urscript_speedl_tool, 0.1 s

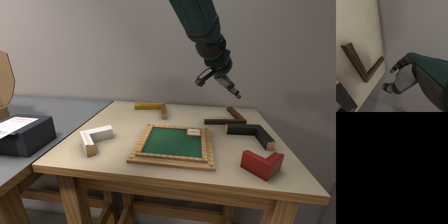R 241 175 645, 68 73 1, -2 0 100, 23, tips 15 21 124, 15 73 125, 6 44 74. Camera 296, 1 36 93, 100 -2 0

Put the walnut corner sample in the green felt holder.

speedl(in_tool([0.069, -0.002, 0.073, 0.00, 0.00, 0.00]), a=5)
rq_move(194)
set_thumb([0.000, 0.000, 0.000])
set_index([0.000, 0.000, 0.000])
set_middle([0.000, 0.000, 0.000])
